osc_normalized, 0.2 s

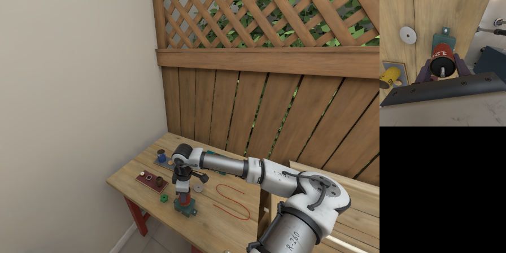R 594 55 112, 0 0 -100, -100 1 0, 51. Base. Camera 260 6 650, 86 6 -50, 7 -100 0

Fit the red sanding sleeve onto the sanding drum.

[-0.001, 0.000, -0.001, 0.000, -0.006, 0.000, -0.26, 0.000, 0.000, 0.000]
